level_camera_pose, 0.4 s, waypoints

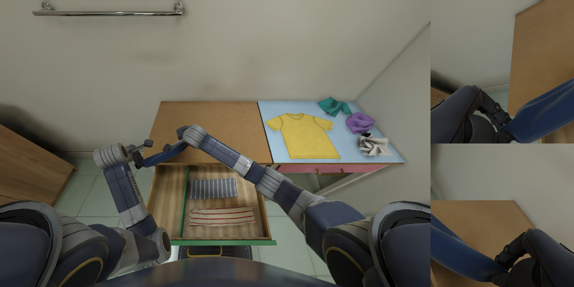R -149 578 411, -6 99 10, -51 -12 85, 0, tips 15 37 125, 25 51 126, 6 52 125, -10 43 56, -22 42 51. L -341 581 309, 4 100 -5, 51 -7 -86, 0, tips 15 -36 125, 24 -51 126, 6 -51 125, -10 -43 56, -22 -42 51. Base. Head 0 54. Camera 1448, 0 82 58, 100 0 0
R463645353494599510449488585000t500500500i500500500m500500500r500500500l500500500 L415645327504600495551493414000t500500500i500500500m500500500r500500500l500500500 B500500500 E500500

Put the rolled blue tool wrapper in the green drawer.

R455644348486598514425481563000t501517494i498494498m499493496 L419645308508599492576489436000t501485495i498507497m500505498 E499500
